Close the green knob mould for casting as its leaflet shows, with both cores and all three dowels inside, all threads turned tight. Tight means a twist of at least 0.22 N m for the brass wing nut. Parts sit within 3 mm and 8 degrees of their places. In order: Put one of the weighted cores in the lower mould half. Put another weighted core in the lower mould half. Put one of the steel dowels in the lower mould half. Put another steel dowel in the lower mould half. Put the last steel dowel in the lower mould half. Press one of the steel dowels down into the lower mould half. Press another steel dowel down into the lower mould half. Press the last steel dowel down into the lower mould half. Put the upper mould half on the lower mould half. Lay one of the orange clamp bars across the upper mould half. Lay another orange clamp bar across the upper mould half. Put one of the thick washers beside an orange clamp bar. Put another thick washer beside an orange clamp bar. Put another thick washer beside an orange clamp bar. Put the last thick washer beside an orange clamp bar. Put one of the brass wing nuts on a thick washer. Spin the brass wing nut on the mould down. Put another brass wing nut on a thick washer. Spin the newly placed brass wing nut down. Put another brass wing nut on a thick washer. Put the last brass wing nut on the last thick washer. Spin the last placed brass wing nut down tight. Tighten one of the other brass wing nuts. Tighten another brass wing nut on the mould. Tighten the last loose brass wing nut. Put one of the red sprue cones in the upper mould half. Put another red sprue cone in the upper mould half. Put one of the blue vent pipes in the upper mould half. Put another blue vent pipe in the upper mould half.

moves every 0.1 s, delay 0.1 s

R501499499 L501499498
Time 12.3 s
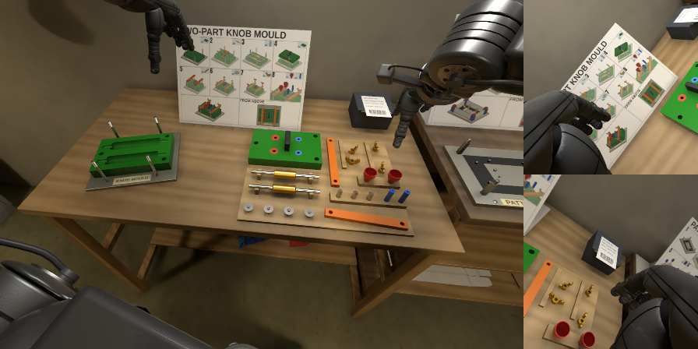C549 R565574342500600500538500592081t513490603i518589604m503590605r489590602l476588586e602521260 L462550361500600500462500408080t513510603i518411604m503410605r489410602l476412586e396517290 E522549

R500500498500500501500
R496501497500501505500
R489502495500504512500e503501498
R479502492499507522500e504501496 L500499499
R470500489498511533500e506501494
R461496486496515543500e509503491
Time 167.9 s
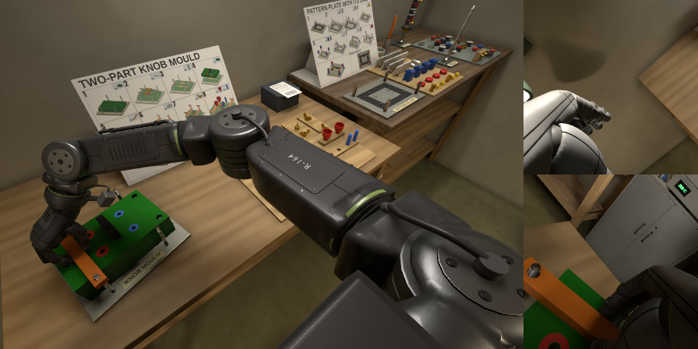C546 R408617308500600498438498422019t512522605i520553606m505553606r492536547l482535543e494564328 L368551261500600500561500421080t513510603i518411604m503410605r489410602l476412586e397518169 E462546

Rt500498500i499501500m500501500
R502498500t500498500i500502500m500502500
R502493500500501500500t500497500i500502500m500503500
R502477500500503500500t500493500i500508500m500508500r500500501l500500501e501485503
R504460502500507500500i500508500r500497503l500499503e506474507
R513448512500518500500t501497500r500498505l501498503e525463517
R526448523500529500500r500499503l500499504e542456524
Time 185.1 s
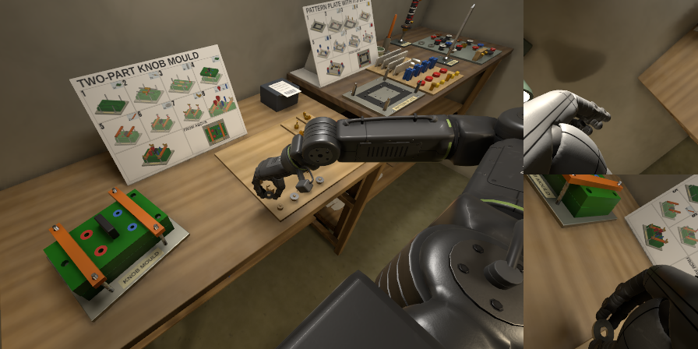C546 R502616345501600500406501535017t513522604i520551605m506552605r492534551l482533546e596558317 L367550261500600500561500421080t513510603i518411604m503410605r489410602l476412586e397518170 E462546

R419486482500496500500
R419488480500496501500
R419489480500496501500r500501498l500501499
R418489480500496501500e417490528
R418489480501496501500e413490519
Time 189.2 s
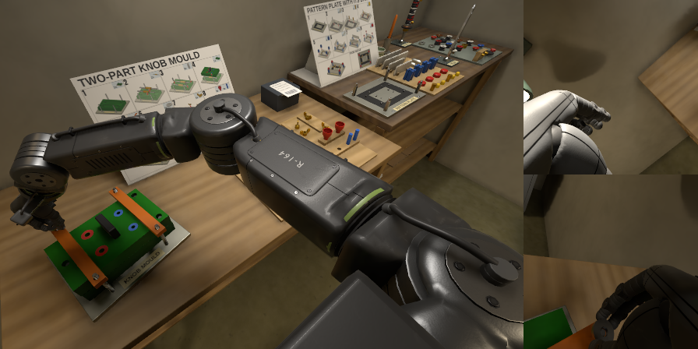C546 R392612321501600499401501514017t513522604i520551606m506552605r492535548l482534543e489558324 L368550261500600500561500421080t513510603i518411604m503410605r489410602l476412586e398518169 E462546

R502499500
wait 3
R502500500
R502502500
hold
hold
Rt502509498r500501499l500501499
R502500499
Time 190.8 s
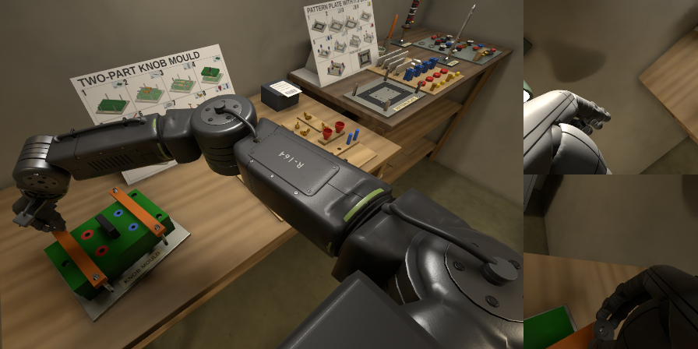C546 R392613321501600499401501514017t514522604i520551606m505552605r492536547l482535542e490558324 L368550261500600500561500421080t513510603i518411604m503410605r489410602l476412586e398518169 E462546

R501498500500500500500t500499500i500501500
R502496500t500498500i500502500m500502500
R503492500t500498500i500502500m500503500
R510480502500499500500t500495500i500507500m500507500r500500501l500499501
R521470504500498500500t500490500i500513500m500512500r500498503l501498502
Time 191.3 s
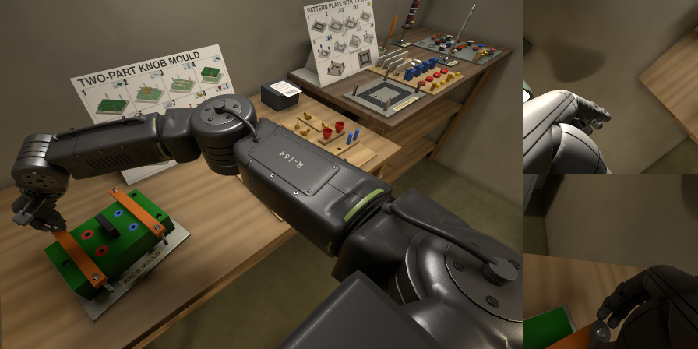C546 R392613321501600499401501514022t513520605i520554606m505555606r492536547l482535542e490558324 L368550261500600500561500421080t513510603i518411604m503410605r489410602l476412586e398518169 E462546

R541471510500497500500t500489500i500515500m500513500r500499505l500499503e538481527
R560482515500496500500t499493499i500510499r500499503l501498504e554482534
R573494519500496500500r500500502l500499505
R578502520500496500500r500500502
R579505520500496499500
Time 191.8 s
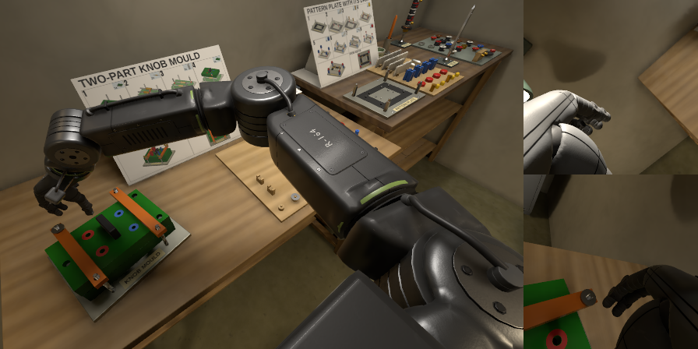C546 R409604326500600500400500510048t513509604i520569605m505569606r492534551l482533547e506551335 L368551261500600500561500421080t513510603i518411604m503410605r489410602l476412586e398518169 E462546

R579507519500496499500r500500502
R579507519499496499500r500500502l501500501e576503512
R579507519499496499500e578504506
R579507520499496499500r500500502e577503498
R579507520500496499500e576506493
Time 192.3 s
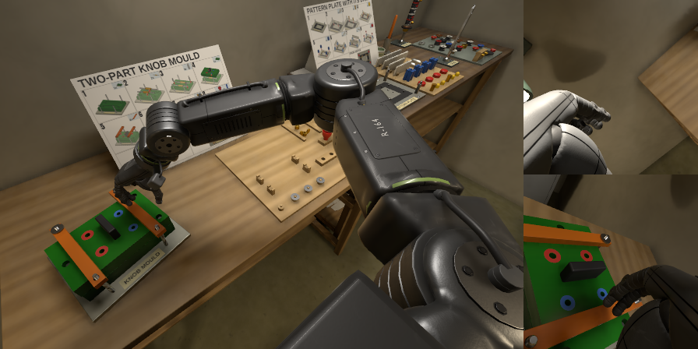C546 R441607334500600500400500504048t512509604i520570605m505570606r492534554l482533550e538553343 L368551261500600500561500421080t513510603i518411604m503410605r489410602l476412586e397518169 E462546

R579508520500495499500
R579506520500495499500
R579508519500496499500
R579508519500496500500
R578507519500496500500
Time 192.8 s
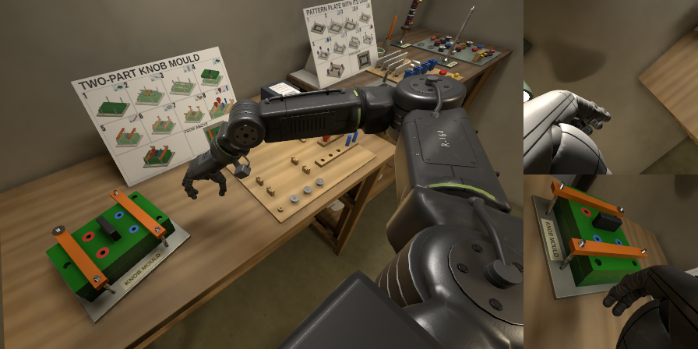C546 R473611342500600500400500498049t512509604i520570605m505570606r492534556l482533550e570556336 L368552261500600500561500421080t513510603i518411604m503410605r489410602l476412586e397519169 E462546

R578507520500496500500
R578507520500496499500
R577508520500496499500e543505462
R570512518500496499500e533504466
R561516515500496499500e524505473
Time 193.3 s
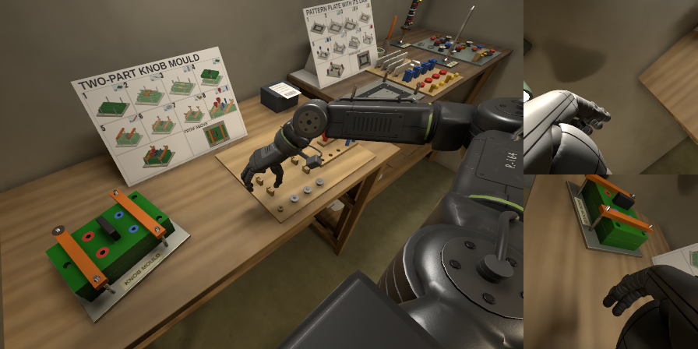C546 R505614350500600500400500493049t512509604i520570605m505570606r492534556l482533550e593557321 L367552261500600500561500421080t513510603i518411604m503410605r489410602l476412586e397519169 E462546

R544520511500496499500e513502484
R529523506500496499500e505501493
R515518503e500501498
Re500500500
hold
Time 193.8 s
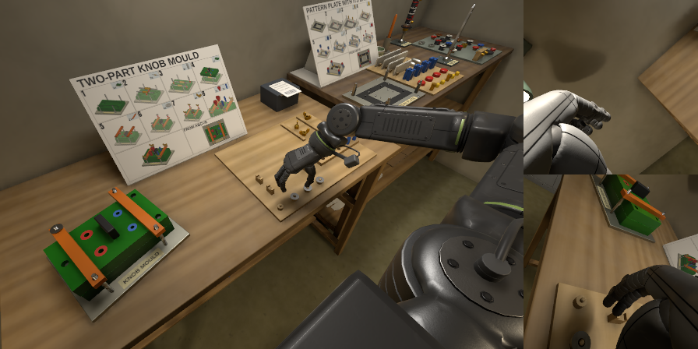C546 R523621355500600500401500487049t512509604i520570605m505570606r492534556l482533550e599557313 L367550261500600500561500421080t513510603i518411604m503410605r489410602l476412586e397518169 E462546

hold
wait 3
R499499498
hold
R499499498
hold
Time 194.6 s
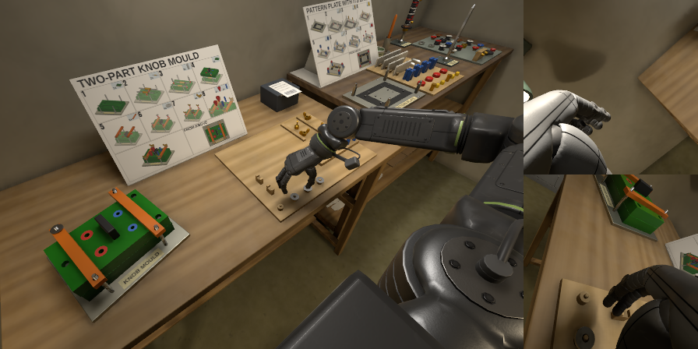C546 R523621355501600500401501487049t512509604i520570605m505570606r492534556l482533550e599558313 L367551261500600500561500421080t513510603i518411604m503410605r489410602l476412586e397518169 E462546

hold
hold
R500508500500500501500t500506501i500495501m500494500
R500517500
R500522500i500495500m500494499
R500520500t500504500i499494500m500494500
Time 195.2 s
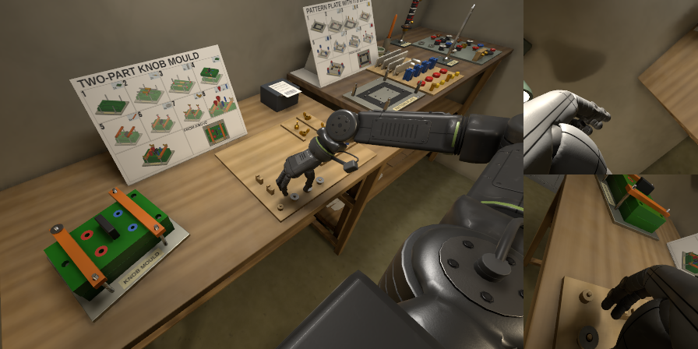C546 R523624355500600500401500487041t513513605i520566606m505565606r492534556l482533550e599558314 L367551261500600500561500421080t513510603i518411604m503410605r489410602l476412586e397518169 E462546

R501516499t500504500i500493500m500494500
R501511499t500504500i500494500m500495500
R501506499500499500500t500504500i500493500m500494500
R500502499t500505500i500493500m500495500
Rt500505500i500493500m500495500
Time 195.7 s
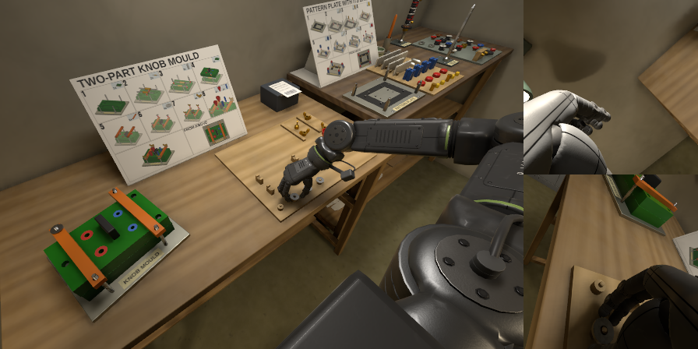C546 R523631355500600500401500486024t513519605i520556606m505556606r492534556l482533550e597558316 L367551261500600500561500421080t513510603i518411604m503410605r489410602l476412586e397518169 E462546

Rt500505500i500493500m500494500
Rt500501500i500498500m500494500
Rt500504499i499496499m500499499
Rt501509498i499495498m500498498r500500498l500500499
Rl500500498
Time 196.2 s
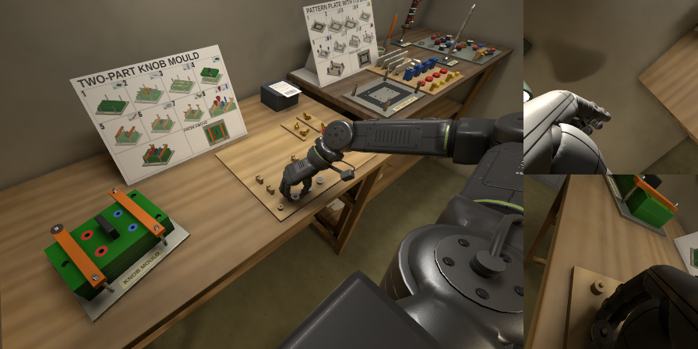C546 R523631355500600500401500486018t512521605i520551606m505552606r492534556l482533550e597558316 L367551261500600500561500421080t513510603i518411604m503410605r489410602l476412586e397518169 E462546

R500491499r500500497
R500475499l500500498
R488461498500499500500r500500498l501500498
R467455497500497500500
R444461495500496500500t501509498i499495498m500497499r500500498l500500498
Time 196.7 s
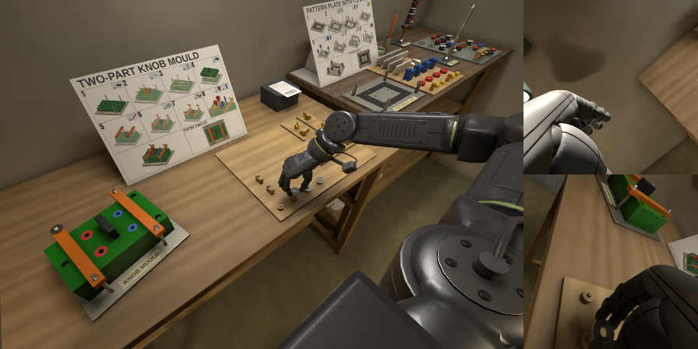C546 R521622355500600500401500485017t513521605i521551606m505552605r492534552l483533547e598558315 L367551261500600500561500421080t513510603i518411604m503410605r489410602l476412586e397518169 E462546

R427471494500495500500t501510497i499494498r500500498e460496539 Le500499501
R419481493500496500500r500500498l500500498
R417485493500496501500t501509498m500496499r500500498l500501498
R417487492500496501500t500505499i499498499m499494497
R416487492500495501500t499504500r500501498
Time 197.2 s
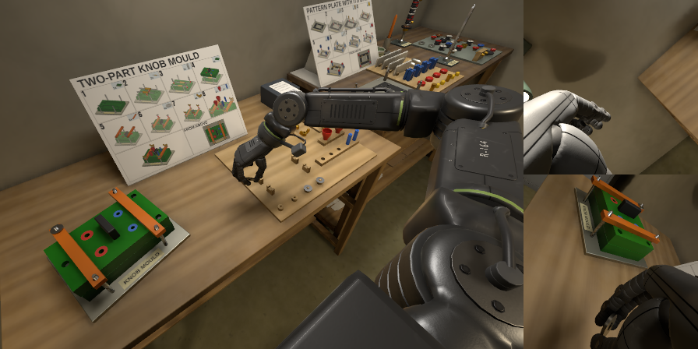C546 R491612353501600500402501479009t514527603i520546604m506552606r492534549l482533544e582556329 L367551261500600500561500421080t513510603i518411604m503410605r489410602l476412586e397518169 E462546

R415487492501495501500l500501499e425492530 Le500500500
R415488492501495501500t500505499m500498500e423490523
R415488492501496501500i500498500m500499501r499501499
R416488492500496501500t500503499l500501499
R416487492500496501500t499497502i501503502m501501502r500499508l500498507
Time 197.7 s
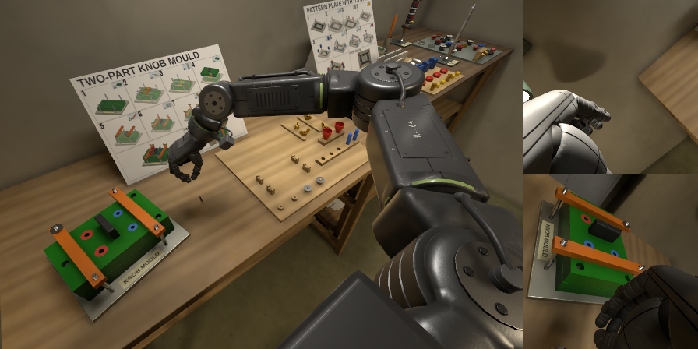C546 R455607350501600500404501472000t513532603i519544604m505546604r492535547l482535543e552553342 L368551261500600500561500421080t513510603i518411604m503410605r489410602l476412586e397518169 E462546

R416488493500496501500t499499502i501500502m501498502
R429490494501496501500i501498501m500497501e427501489
R456495495t500504501i500496500m500495500
Rt500505500
Rm500499500
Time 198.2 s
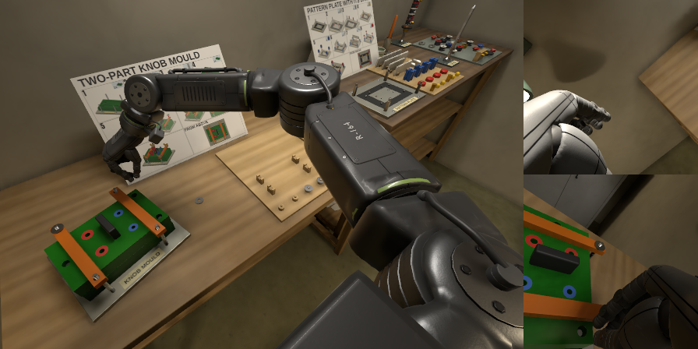C546 R427603348501600500406501467000t512533605i520543606m505543606r492534555l482532550e521553340 L368551261500600500561500421080t513510603i518411604m503410605r489410602l476412586e398518169 E462546

Rt501506498i499497499m500497499
Rt501509496i499495498m499495497r500500498l501501498
Rt500504498i499497499m500497498
Rt500504499
Rt500501500i500502501m500497498r500500499
